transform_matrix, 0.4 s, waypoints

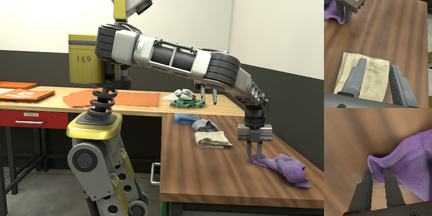R 528 -108 817, 11 -3 -99, 95 -30 11, 18. L 396 107 975, 0 -71 -71, -100 -1 0, 36. Base. Camera 173 -966 1184, 2 97 -22, 100 -1 5
right matrix: 0.306 0.946 0.107 0.528 0.952 -0.305 -0.028 -0.108 0.006 0.111 -0.994 0.817; gripper: 0.018
left matrix: 0.003 -1.000 0.004 0.396 -0.707 -0.005 -0.707 0.107 0.707 0.000 -0.707 0.975; gripper: 0.036
base: 0.000 0.000 0.000

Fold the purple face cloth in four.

right matrix: 0.309 0.932 0.187 0.533 0.951 -0.303 -0.060 -0.110 0.000 0.197 -0.981 0.815; gripper: 0.009
left matrix: 0.004 -1.000 0.004 0.396 -0.707 -0.005 -0.707 0.107 0.707 0.000 -0.707 0.975
